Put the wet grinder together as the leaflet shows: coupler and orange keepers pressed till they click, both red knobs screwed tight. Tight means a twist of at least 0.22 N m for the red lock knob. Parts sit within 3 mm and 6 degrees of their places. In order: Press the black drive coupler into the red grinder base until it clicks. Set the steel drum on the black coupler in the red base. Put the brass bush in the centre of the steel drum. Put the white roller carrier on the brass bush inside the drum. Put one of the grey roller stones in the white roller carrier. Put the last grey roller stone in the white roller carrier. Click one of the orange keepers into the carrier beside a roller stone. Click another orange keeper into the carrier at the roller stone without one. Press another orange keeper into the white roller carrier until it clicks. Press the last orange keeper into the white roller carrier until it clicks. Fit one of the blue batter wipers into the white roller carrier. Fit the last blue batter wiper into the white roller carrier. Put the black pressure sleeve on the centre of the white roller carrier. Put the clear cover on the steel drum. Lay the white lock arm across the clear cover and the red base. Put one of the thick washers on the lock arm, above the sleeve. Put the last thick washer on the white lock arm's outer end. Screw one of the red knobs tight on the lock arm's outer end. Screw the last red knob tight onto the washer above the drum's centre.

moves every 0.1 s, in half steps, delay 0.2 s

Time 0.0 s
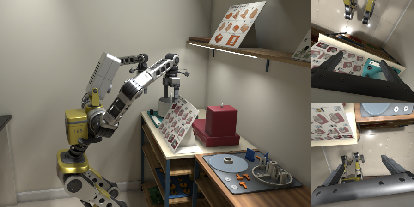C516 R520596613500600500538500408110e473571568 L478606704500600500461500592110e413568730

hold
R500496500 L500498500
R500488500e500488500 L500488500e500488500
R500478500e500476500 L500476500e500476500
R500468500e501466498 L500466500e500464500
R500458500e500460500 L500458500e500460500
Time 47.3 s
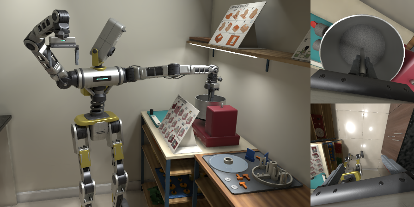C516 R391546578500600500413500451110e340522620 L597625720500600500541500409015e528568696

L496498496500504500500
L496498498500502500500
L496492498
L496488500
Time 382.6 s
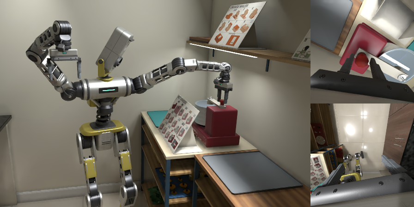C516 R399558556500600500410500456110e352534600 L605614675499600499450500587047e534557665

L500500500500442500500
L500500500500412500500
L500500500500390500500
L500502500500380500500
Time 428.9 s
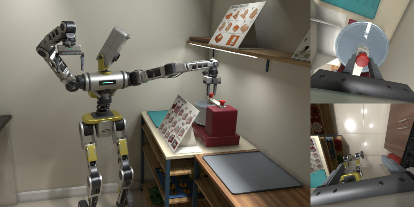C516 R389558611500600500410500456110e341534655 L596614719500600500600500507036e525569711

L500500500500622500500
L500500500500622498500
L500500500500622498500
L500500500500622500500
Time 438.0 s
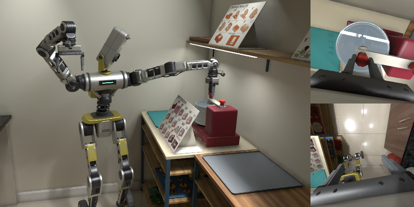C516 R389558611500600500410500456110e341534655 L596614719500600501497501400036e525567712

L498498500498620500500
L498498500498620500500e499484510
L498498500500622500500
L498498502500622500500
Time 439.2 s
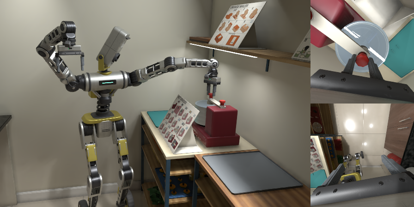C516 R389558611500600500410500456110e341534655 L596614719500600499450500587036e524561717

L500498500500508500500
hold
hold
hold
L500498502500500500511
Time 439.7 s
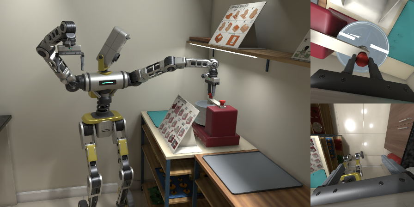C516 R389558611500600500410500456110e341534655 L596614719500600499463500593036e524561717

L500500502500494500500
L500500500500468500500
L500502500500436500500
L500502498500406500500
L500500500500388500500
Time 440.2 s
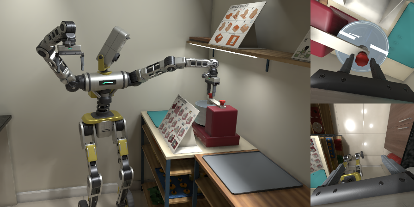C516 R389558611500600500410500456110e341534655 L596614719500600499449500586047e524561716

L500500500500380500500
L500500500500378500500
L500500500500378500500
L500500500500378500500
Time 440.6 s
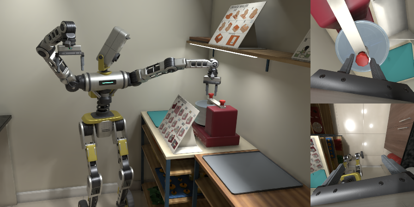C516 R389558611500600500410500456110e341534655 L596614719500600500402500521047e524563714

L500500500498380500500
L500500500498380500500
L500500500500378502500
L500500500500378502500
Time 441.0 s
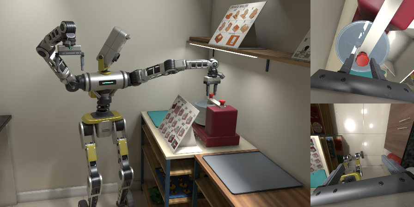C516 R389558611500600500410500456110e341534655 L596614719501600499422500437047e524565713

L500500500500378500500
L500500500500378500500
L500500498500378500500
L500502500500378500500
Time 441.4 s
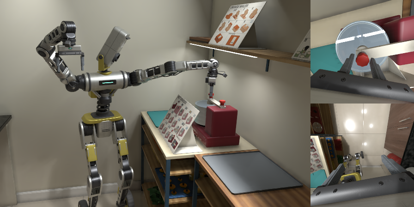C516 R389558611500600500410500456110e341534655 L596614719500600500500500400047e525567712

L500500500500378500500e500500498
L500500500500378500500
L500500500498378500500
L500500500498378500500
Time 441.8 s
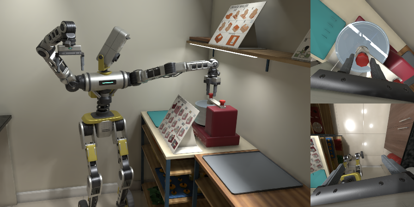C516 R389558611500600500410500456110e341534655 L596614719500600500578500438047e525568711

L500500500500380502500
L500500500500380502500
L500500500500378500500
L500500500500380500500
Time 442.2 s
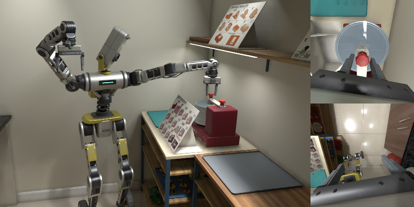C516 R389558611500600500410500456110e341534655 L596614719500600500598500521047e525570711

L500500500498396500500
L500500502500416500500
L500500502500452500500
L500500500500484500500
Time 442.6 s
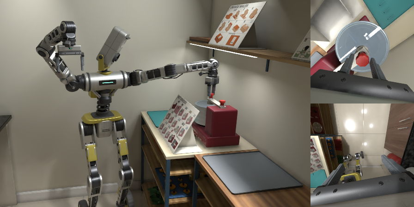C516 R389558611500600500410500456110e341534655 L596614719501600499552500586047e525571710

hold
L500500500
L500500500500500500460
L500500500500500500460
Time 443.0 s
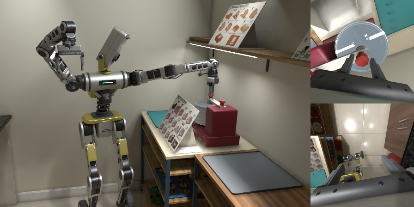C516 R389558611500600500410500456110e341534655 L596614719501600500539500592047e525571710

L500500500500500500460
L500500500500500500490
L500500500500500500490
L500500500500500500490
L500500500500506500500
L500500500500532500500
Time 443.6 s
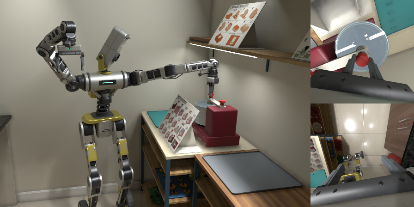C516 R389558611500600500410500456110e341534655 L596614719500600500539500592036e525571710

L500500500500564500500
L500500500500594500500
L500500500500612500500
L500500500500620500500
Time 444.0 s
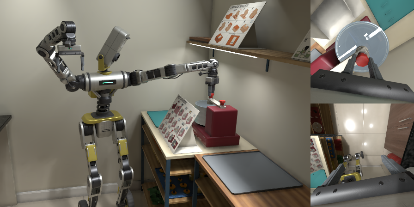C516 R389558611500600500410500456110e341534655 L596614719500600500574500568036e525571710

L500500500500622500500
L500500500500622500500
L500500500500622498500
L500500500500622498500
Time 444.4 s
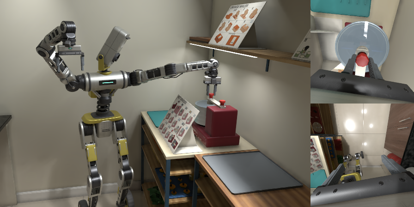C516 R389558611500600500410500456110e341534655 L596614719500600499599500486036e525570711

L500500500500622498500
L500500500500622498500e496486502
L500500500500622498500
L498500500500622498500
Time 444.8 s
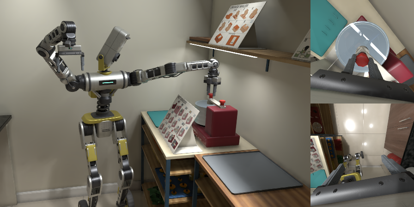C516 R389558611500600500410500456110e341534655 L596614719500600500551500414036e525568712

L498500500500622498500
L498500500498622500500
L498498500500622500500
L498498500500622500500
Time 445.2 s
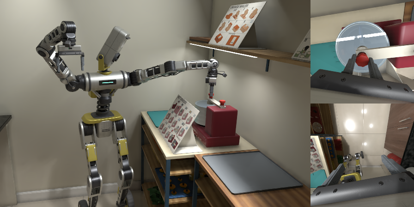C516 R389558611500600500410500456110e341534655 L596614719501600500464500407036e524566712

L498498500500622500500
L498498502500620500500
L498498502500620500500
L500498502500622500500
